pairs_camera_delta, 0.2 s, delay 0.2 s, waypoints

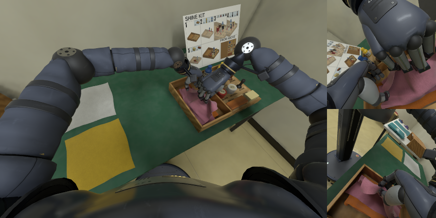R 200 -45 526, 3 53 85, -89 40 -21, 0, tips 15 52 119, 24 58 125, 3 58 125, -13 51 122, -27 54 109. L 149 -116 604, 4 52 85, -89 41 -21, 38, tips 15 -20 124, 21 -73 125, 4 -74 125, -12 -73 121, -27 -76 109. Base. Head -3 57. Camera 524, 0 -54 -84

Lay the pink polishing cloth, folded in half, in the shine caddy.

R: position x=+0 y=+0 z=+0 rotation rx=+0.5 ry=+0.4 rz=-0.2 thumb thumb_x=+6 thumb_y=+27 thumb_z=-18 index index_x=-4 index_y=-23 index_z=-11 middle middle_x=+2 middle_y=-13 middle_z=-6 ring ring_x=+0 ring_y=+0 ring_z=+0 little little_x=+0 little_y=+1 little_z=+0 | L: position x=+9 y=+11 z=+12 rotation rx=+0.0 ry=-0.4 rz=+0.2 thumb thumb_x=-1 thumb_y=+0 thumb_z=+0 index index_x=+1 index_y=-1 index_z=+1 middle middle_x=+0 middle_y=+0 middle_z=+0 ring ring_x=+0 ring_y=+0 ring_z=+0 little little_x=+0 little_y=+1 little_z=+0 | head pan=-0.1 tilt=-0.1
